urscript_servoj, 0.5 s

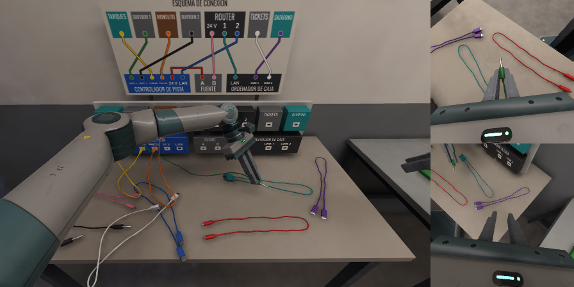R joints 97 95 -81 107 108 -73 -23, 509 -550 246, 47 33 -82, 57 -82 0, 30. L joints 88 6 -95 69 123 -72 -74, 592 -148 101, -35 -44 -83, -77 63 -1, 13. Torso joints 648. Base. Head 0 36. Camera 140 -2 590, 81 0 -59, 0 -100 0
servoj([1.6867, 1.6612, -1.4099, 1.8615, 1.8773, -1.2756, -0.4067]) # right
rq_move(196) # right
servoj([1.5440, 0.1001, -1.6663, 1.1973, 2.1538, -1.2502, -1.2876]) # left
rq_move(228) # left
set_torso([0.648])
set_base([0.000, 0.000, 0.0000])
set_head([-0.0019, 0.6283])

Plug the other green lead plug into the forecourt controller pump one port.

servoj([1.6863, 1.6612, -1.4097, 1.8610, 1.8764, -1.2762, -0.4065]) # right
servoj([1.7347, 0.5342, -1.7173, 1.7858, 2.0810, -0.9873, -0.7144]) # left
rq_move(255) # left
set_base([0.000, 0.000, -0.0001])
